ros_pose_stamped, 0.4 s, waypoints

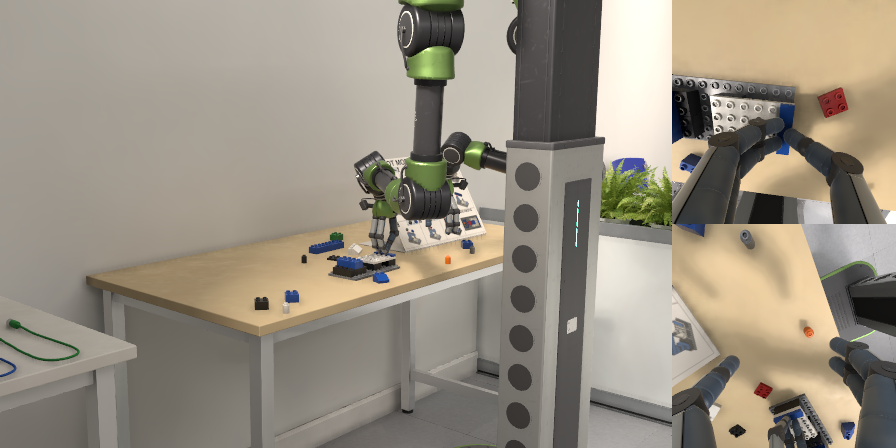R 330 -177 883, 0 0 -100, -94 34 0, 98, tips 0 -58 145, 12 57 146, -12 57 146. L 398 -14 832, 0 5 -100, 4 -100 -5, 0, tips 0 9 144, 12 -9 146, -12 -9 146. Base. Camera -1076 1775 1310, 67 -72 -17, -73 -68 0
right_pose: {position: {x: 0.3301, y: -0.1769, z: 0.8826}, orientation: {x: -0.573, y: 0.820, z: 0.000, w: 0.000}}
right_gripper: {position: 0.0981}
right_thumb: {thumb_x: 0.0000, thumb_y: -0.0581, thumb_z: 0.1452}
right_index: {index_x: 0.0115, index_y: 0.0571, index_z: 0.1464}
right_middle: {middle_x: -0.0115, middle_y: 0.0570, middle_z: 0.1464}
left_pose: {position: {x: 0.3978, y: -0.0140, z: 0.8322}, orientation: {x: -1.000, y: -0.019, z: 0.001, w: 0.023}}
left_gripper: {position: 0.0002}
left_thumb: {thumb_x: 0.0000, thumb_y: 0.0086, thumb_z: 0.1437}
left_index: {index_x: 0.0115, index_y: -0.0087, index_z: 0.1456}
left_middle: {middle_x: -0.0115, middle_y: -0.0087, middle_z: 0.1455}
base: {forward: 0.0000, left: 0.0000, turn_left: 0.000}

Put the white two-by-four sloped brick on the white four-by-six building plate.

right_pose: {position: {x: 0.3305, y: -0.1769, z: 0.8826}, orientation: {x: -0.573, y: 0.820, z: -0.001, w: 0.000}}
right_gripper: {position: 0.0979}
right_thumb: {thumb_x: 0.0000, thumb_y: -0.0576, thumb_z: 0.1447}
right_index: {index_x: 0.0115, index_y: 0.0569, index_z: 0.1462}
right_middle: {middle_x: -0.0115, middle_y: 0.0568, middle_z: 0.1461}
left_pose: {position: {x: 0.3976, y: -0.0126, z: 0.8492}, orientation: {x: -0.999, y: -0.024, z: 0.001, w: 0.023}}
left_gripper: {position: 0.0651}
left_thumb: {thumb_x: 0.0000, thumb_y: 0.0424, thumb_z: 0.1457}
left_index: {index_x: 0.0115, index_y: -0.0405, index_z: 0.1465}
left_middle: {middle_x: -0.0115, middle_y: -0.0406, middle_z: 0.1464}
base: {forward: 0.0002, left: 0.0002, turn_left: 0.000}
